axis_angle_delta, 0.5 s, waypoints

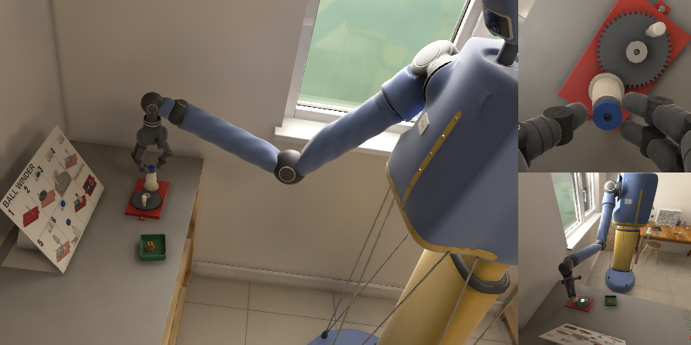R 916 -406 130, 0 0 -100, 89 45 0, 32, tips 0 -28 176, 15 27 178, -15 26 178. Base. Camera 724 1002 1237, -11 -78 -61, -99 3 14

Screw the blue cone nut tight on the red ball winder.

position: 0.2 -0.1 0.0; rotation: 0.00 0.00 1.00 65.2; gripper: 3.2; thumb: 0.0 0.1 0.0; index: 0.0 0.0 -0.1; middle: 0.0 0.0 0.0
base: 0.0 0.0 0.0
